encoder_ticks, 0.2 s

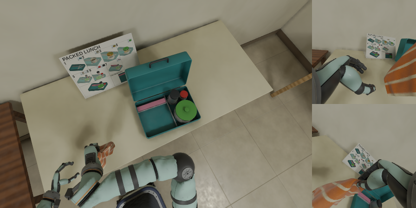R joints 124 50 -70 102 113 -124 130, 544 -60 1143, 19 -5 -98, 96 -20 20, 0, tips 12 31 105, 17 42 105, 3 39 105. L joints 40 37 -10 124 69 -83 101, 541 103 965, 15 -80 -58, -99 -17 -1, 44, tips 13 -11 104, 18 -68 105, 3 -67 105. Torso joints 172. Base. Camera 426 -231 1823, 27 -18 -95, -44 -90 5
3454,2618,1249,3211,3336,635,3526,0,12,31,105,17,42,105,3,39,105,2505,2469,1935,3458,2830,1106,3192,44,13,-11,104,18,-68,105,3,-67,105,172,0,0,2048

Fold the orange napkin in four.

3504,2606,1203,3173,3390,599,3589,0,14,47,100,16,31,101,4,34,103,2506,2455,1939,3469,2803,1104,3225,44,13,-11,104,18,-68,105,3,-67,105,172,0,0,2048
